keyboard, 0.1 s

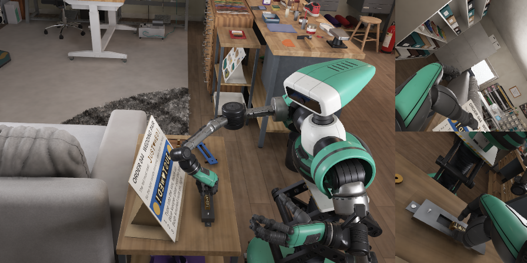R 94 982 1086, 3 100 -2, 100 -3 1, 10, tips 15 29 125, 15 65 126, 6 44 73, -10 41 65, -22 40 58. L 220 652 676, -71 -11 69, 70 -1 71, 96, tips 15 12 123, 21 -106 124, 4 -106 125, -13 -107 122, -28 -104 102. Base. Camera 1029, 3 54 84, 100 -6 0

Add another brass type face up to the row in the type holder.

R> r3 w13 k1 e2 x1
